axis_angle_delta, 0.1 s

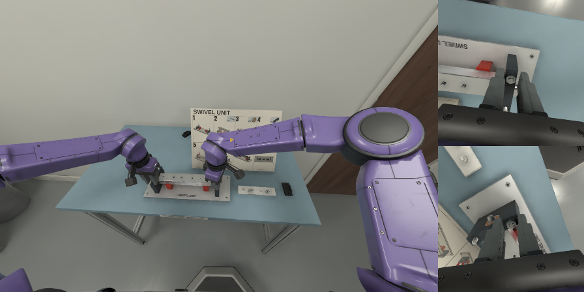R 438 13 961, 0 0 -100, -93 36 0, 23. L 450 278 961, 0 0 -100, 8 100 0, 23. Base. Camera 132 1 1481, 71 1 -71, 1 -100 0

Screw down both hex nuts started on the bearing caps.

right position: 0.0 0.0 0.0; rotation: -0.01 0.00 1.00 1.3
left position: 0.0 0.0 0.1; rotation: 0.01 -0.01 1.00 1.1
base: 0.0 0.0 0.0
